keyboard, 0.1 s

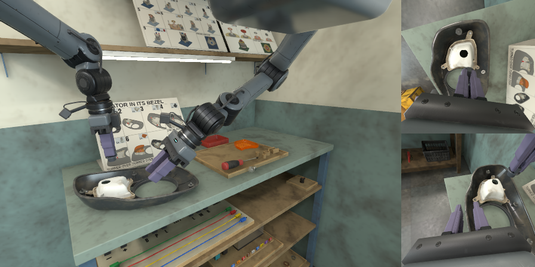R -132 248 511, -73 67 -14, -40 -25 88, 26. L -281 213 596, 3 100 9, -20 -9 98, 8. Base. Camera 1217, -1 26 96, 100 2 0

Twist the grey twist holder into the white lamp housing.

R> a4 f12 s4 i2 e1 L> a5 f10 s4 k1 q1 x8
